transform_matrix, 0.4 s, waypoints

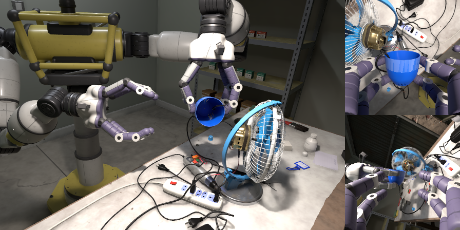R 681 338 952, 34 94 -1, 39 -15 -91, 93, tips 29 -59 235, 29 59 235, -29 59 235, -29 -59 235. L 684 539 971, 25 -5 -97, -10 -99 3, 86, tips 30 55 234, 29 -57 234, -29 -44 234, -29 42 233. Camera 1392 281 1273, -89 18 -41, 17 98 5
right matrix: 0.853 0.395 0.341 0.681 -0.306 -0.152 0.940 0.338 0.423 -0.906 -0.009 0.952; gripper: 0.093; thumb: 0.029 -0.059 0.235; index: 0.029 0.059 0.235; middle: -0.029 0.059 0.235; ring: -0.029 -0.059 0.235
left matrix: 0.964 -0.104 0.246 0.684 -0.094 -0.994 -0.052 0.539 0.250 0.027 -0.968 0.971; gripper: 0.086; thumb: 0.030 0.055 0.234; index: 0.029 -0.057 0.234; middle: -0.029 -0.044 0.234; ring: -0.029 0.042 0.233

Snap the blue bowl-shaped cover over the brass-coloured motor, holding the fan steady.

right matrix: 0.853 0.400 0.335 0.681 -0.298 -0.153 0.942 0.338 0.429 -0.903 -0.012 0.952; thumb: 0.029 -0.060 0.235
left matrix: 0.949 0.168 0.265 0.695 0.201 -0.974 -0.101 0.527 0.241 0.149 -0.959 0.969; gripper: 0.072; thumb: 0.029 0.025 0.226; index: 0.029 -0.012 0.223; middle: -0.029 -0.004 0.220; ring: -0.029 0.003 0.220
